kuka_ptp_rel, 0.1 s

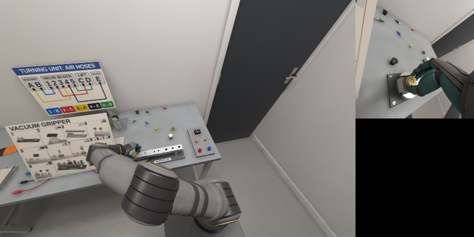R joints -88 37 -37 94 -16 66 112, 360 308 933, 0 0 -100, 65 -76 0, 20, tips 8 25 104, 18 57 105, 4 57 106. Torso joints 545. Base. Camera 18 144 1518, 68 -15 -72, -21 -98 0

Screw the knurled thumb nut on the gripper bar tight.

PTP_REL {A1 1.57, A2 2.10, A3 -0.06, A4 -3.39, A5 2.77, A6 4.07, A7 3.39}
GRIP(2.5)
SET_thumb({thumb_x 1.3, thumb_y 2.6, thumb_z -2.1})
SET_index({index_x 0.0, index_y -1.7, index_z -1.0})
